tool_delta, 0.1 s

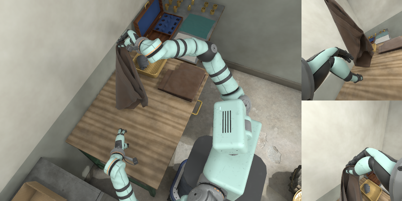R -165 657 663, -79 60 14, -2 -26 96, 0, tips 10 30 105, 18 39 105, 3 42 107. L -175 1016 376, 16 87 46, 21 42 -88, 53, tips 13 -7 105, 18 -72 106, 4 -72 105. Base. Camera 2148, -4 86 50, 100 5 0

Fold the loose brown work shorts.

R500500499t508536481i497479488m502485492 L500500500500500500501t500500500m500500500
